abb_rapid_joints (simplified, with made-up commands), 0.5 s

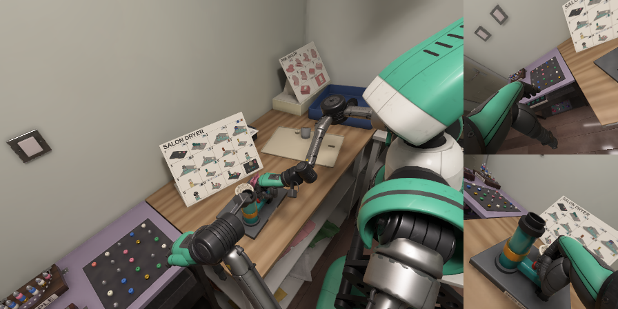R joints 91 29 -104 119 14 -76 102, 498 36 82, 33 14 -93, 93 11 34, 0, tips 21 44 80, 18 46 123, 6 43 74, -10 40 66, -22 38 60. L joints 22 61 29 118 67 -102 12, 443 429 279, 0 0 -100, -100 0 0, 96, tips 15 12 123, 21 -106 124, 4 -106 125, -13 -107 122, -28 -104 102. Torso joints 185. Base. Camera 164 602 799, 49 -64 -59, -84 -52 -15
T_ROB_R: MoveAbsJ [91.4,28.9,-104.3,119.2,14.0,-76.1,102.2], v10, fine, tool0;
T_ROB_R: g_MoveTo 0.0;
T_ROB_R: Set_thumb [21.4,44.4,80.1];
T_ROB_R: Set_index [17.6,46.0,123.4];
T_ROB_R: Set_middle [6.2,43.5,74.5];
T_ROB_R: Set_ring [-10.1,39.9,66.3];
T_ROB_R: Set_little [-22.2,38.3,59.9];
T_ROB_L: MoveAbsJ [22.1,61.1,29.3,117.9,66.9,-101.5,11.8], v10, fine, tool0;
T_ROB_L: g_MoveTo 96.0;
T_ROB_L: Set_thumb [15.0,12.0,123.1];
T_ROB_L: Set_index [21.1,-105.6,124.2];
T_ROB_L: Set_middle [4.0,-106.2,125.3];
T_ROB_L: Set_ring [-12.6,-106.9,121.5];
T_ROB_L: Set_little [-28.1,-104.4,102.2];
Set_torso [185.5];
Set_base [0.0,0.0,0.0];

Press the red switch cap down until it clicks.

T_ROB_R: MoveAbsJ [89.9,28.6,-105.4,117.7,13.0,-75.2,102.6], v30, fine, tool0;
T_ROB_R: Set_thumb [22.0,44.9,80.2];
T_ROB_R: Set_index [16.1,53.9,126.3];
T_ROB_R: Set_middle [6.2,43.5,75.0];
T_ROB_R: Set_ring [-10.2,40.1,66.4];
T_ROB_R: Set_little [-22.3,38.2,59.9];
T_ROB_L: MoveAbsJ [22.7,61.6,28.3,117.2,67.0,-101.1,11.9], v10, fine, tool0;
Set_torso [184.2];
Set_base [0.1,0.1,0.0];
